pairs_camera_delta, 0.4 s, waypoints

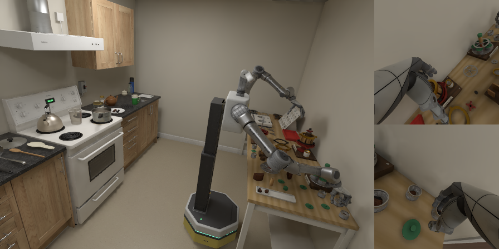R 967 505 1282, -9 92 37, 96 18 -22, 36, tips 14 24 134, 25 76 136, 7 77 135, -11 44 71. L 1022 -90 1888, -9 92 37, -84 -28 47, 104, tips 9 10 133, 25 -112 135, 7 -113 135, -11 -113 131. Base. Camera 1772, 9 -92 -37

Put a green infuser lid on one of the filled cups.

R: position x=-16 y=-5 z=+21 rotation rx=+0.1 ry=-0.1 rz=-0.1 grip=-4 thumb thumb_x=+0 thumb_y=+3 thumb_z=-1 index index_x=+0 index_y=-1 index_z=+0 middle middle_x=+0 middle_y=-1 middle_z=+0 ring ring_x=+0 ring_y=+0 ring_z=+0 | L: position x=+0 y=+0 z=+0 rotation rx=+0.0 ry=+0.0 rz=+0.1 thumb thumb_x=+0 thumb_y=+0 thumb_z=+0 middle middle_x=+0 middle_y=+0 middle_z=+0 | base forward=+0 left=+0 turn_left=+0.0
